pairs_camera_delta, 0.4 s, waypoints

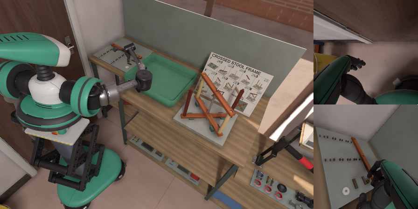R -225 -365 1462, -8 51 85, -14 -85 50, 26, tips 16 17 107, 16 74 108, 6 43 74, -10 40 66, -22 39 60. L -911 429 1563, 41 65 64, 90 -41 -17, 96, tips 15 12 123, 21 -106 124, 4 -106 125, -13 -107 122, -28 -104 102. Base. Camera 1829, 6 -66 -75

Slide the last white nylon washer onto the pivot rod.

R: position x=-2 y=+28 z=+35 rotation rx=-10.4 ry=-1.3 rz=+4.6 grip=-4 thumb thumb_x=+0 thumb_y=+3 thumb_z=+0 index index_x=+0 index_y=-3 index_z=+0 middle middle_x=+0 middle_y=+1 middle_z=+0 ring ring_x=+0 ring_y=+0 ring_z=+0 little little_x=+0 little_y=+0 little_z=+0 | L: position x=+0 y=-1 z=+0 | base forward=+0 left=+0 turn_left=+0.1
